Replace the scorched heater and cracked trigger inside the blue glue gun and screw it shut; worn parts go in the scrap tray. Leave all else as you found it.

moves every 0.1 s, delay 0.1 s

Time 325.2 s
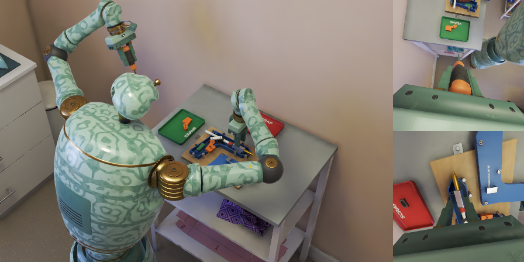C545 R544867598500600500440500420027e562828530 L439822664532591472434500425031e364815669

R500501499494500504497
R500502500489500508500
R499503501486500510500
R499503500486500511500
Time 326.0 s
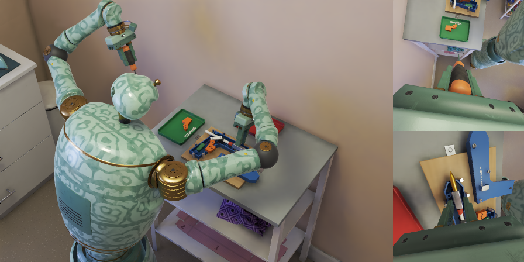C545 R544869599476592468445460426024e558823544 L439822664532591472434500425031e364815669

R498508498496500503500
R497508497
R498506497
hold
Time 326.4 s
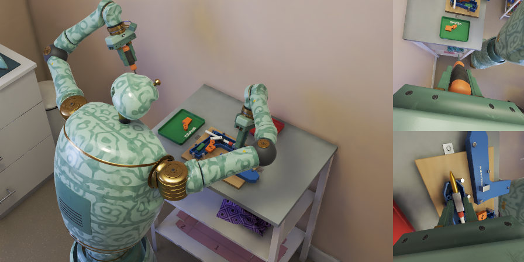C545 R544872598474590465447456428024e558825545 L439822664532591472434500425031e364815669

hold
R500499500
hold
hold
R500499499500500500476
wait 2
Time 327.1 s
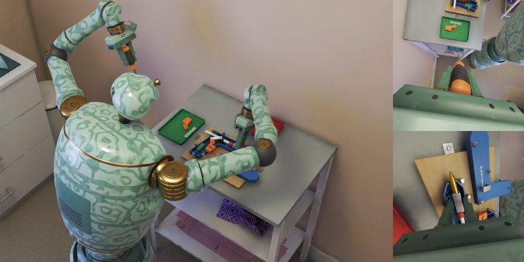C545 R544872598474590465446456428017e558825545 L439822664532591472434500425031e364815669

R499500500
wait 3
R500498499
R500496499
R500494499503500498500
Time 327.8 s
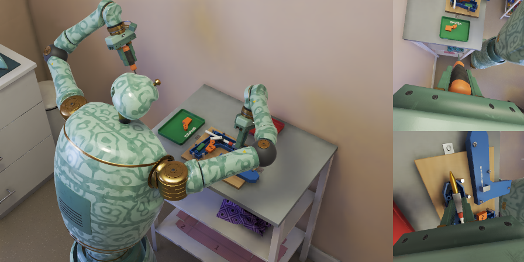C545 R544872598474590465446456428017e558824545 L439822664532591472434500425031e364815669

R499494499506500495500
R500494499510500492500
R500493500513500491500
R501494500514500490500e506510480
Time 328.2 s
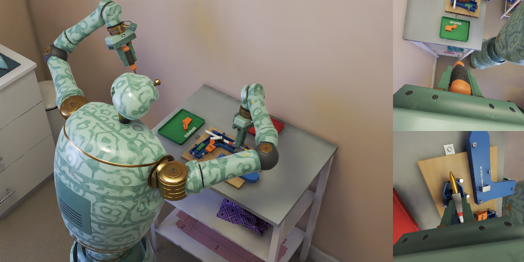C545 R544870598483596477443472423017e560825539 L439822664532591472434500425031e364815669

R500495499514500490500
R500496499514500490500
R500496499513500491500
R500497499509500494500
